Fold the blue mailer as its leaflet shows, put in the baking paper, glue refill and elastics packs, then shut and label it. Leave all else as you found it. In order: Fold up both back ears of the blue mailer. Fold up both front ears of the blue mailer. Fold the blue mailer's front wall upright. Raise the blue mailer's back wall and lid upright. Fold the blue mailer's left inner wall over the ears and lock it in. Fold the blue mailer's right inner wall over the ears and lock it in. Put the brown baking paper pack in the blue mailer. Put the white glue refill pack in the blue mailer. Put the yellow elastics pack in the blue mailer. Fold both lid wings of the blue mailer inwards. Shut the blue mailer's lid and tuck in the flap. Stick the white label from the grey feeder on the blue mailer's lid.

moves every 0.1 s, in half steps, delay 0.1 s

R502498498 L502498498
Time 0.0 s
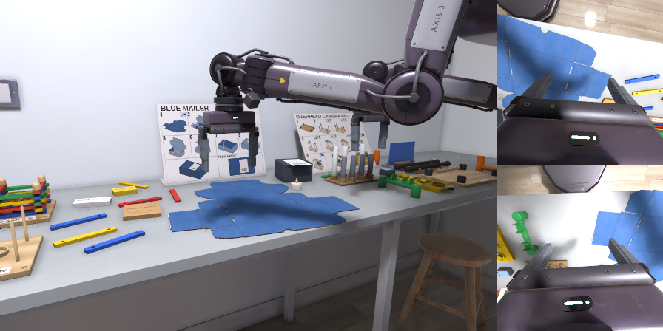C512 R591534476500600500414500449110e674498444 L490538423500600500414500449110e573497389

B500502499
B500508497
B499517494
B498526492
B498533489
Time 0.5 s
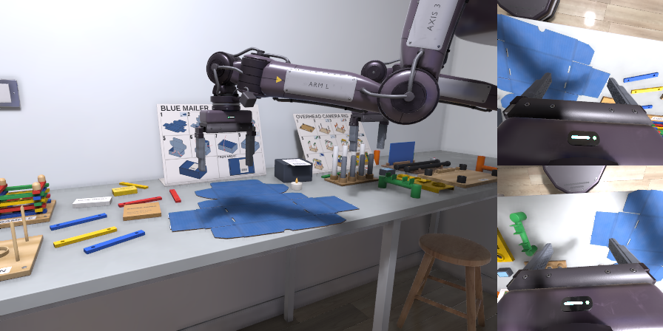C512 R587534473500600500413500451110e669498439 L486538422500600500413500451110e567497387

B498540487
R498500498 B498545485
B498550483
B498553482
L502498500 B498556481
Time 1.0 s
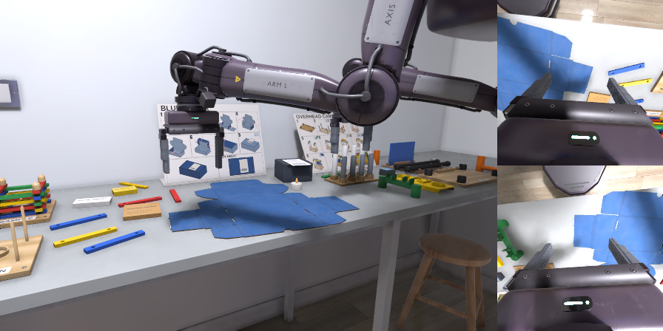C512 R570534462500600500410500456110e650498424 L465538417500600500410500456110e545497377

B498557481
B498558481
B498556481
B498554482
B498550483
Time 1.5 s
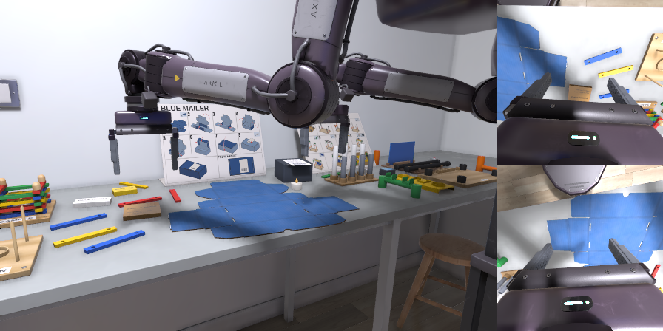C512 R547534451500600500407500463110e625498407 L440538414500600500407500463110e517497368

B498545485
B498540487
B498533489
B498526491
B499518494
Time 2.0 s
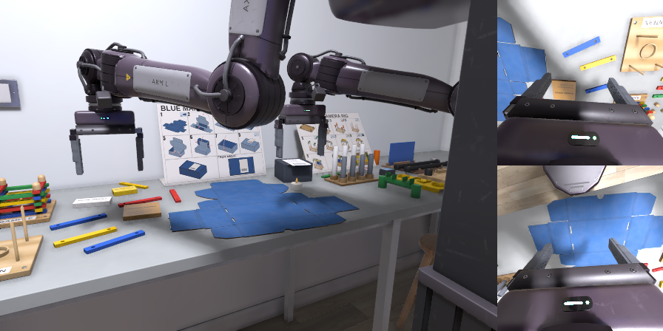C512 R533534444500600500406500467110e608498397 L423538412500600500406500467110e499497363

B500510496
hold
hold
hold
hold
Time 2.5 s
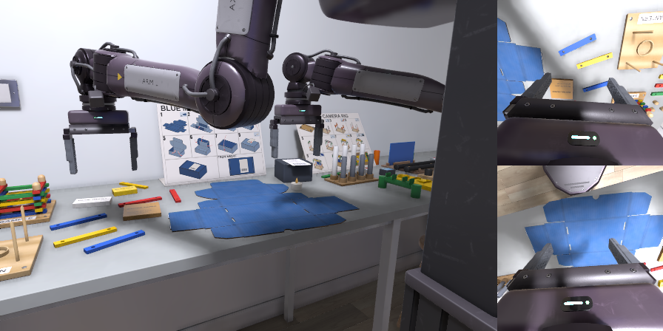C512 R532534444500600500405500468110e606498395 L422538413500600500405500468110e497497363

hold
hold
hold
hold
hold
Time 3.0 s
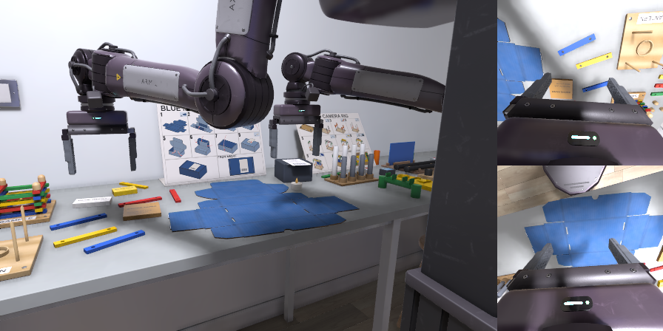C512 R531534444500600500405500468110e606498396 L422538412500600500405500468110e496497363

hold
R511510517502500500460 L517508516502500500460
R517524536506500501460 L531520536504500501460
R524538557507500504460 L549532556507500504460
R532544569507500504500 L560538571509500504500
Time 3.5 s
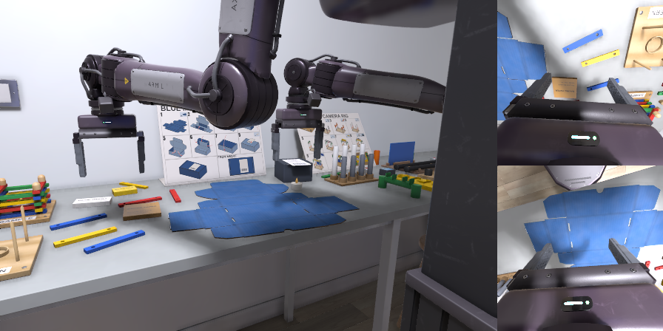C512 R534539451499600503405500468096e607498397 L428542420499600503405500468110e499497362

R535548575509500504460 L567542578509500504500
R534550577511500505460 L567542578510500502460
R534550577511500505460 L567542578512500503460
R534550577512500503460 L565542578511500505460
R536550578512500503461 L567544578509502504460
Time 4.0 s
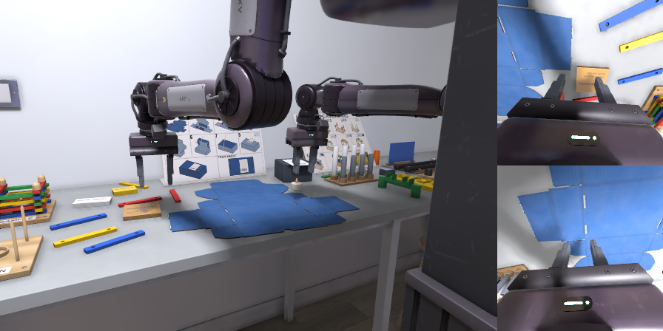C512 R543554473496599512405500468024e608497401 L445555442496599512405500468043e503498363

R535550575511502505500 L565542578510502502460
R530548568509502504500 L560540573510500502471
R526544557508500502500 L554540563510500502500
R518540537506500501500 L536540541
R508536518 L520536519504500501500
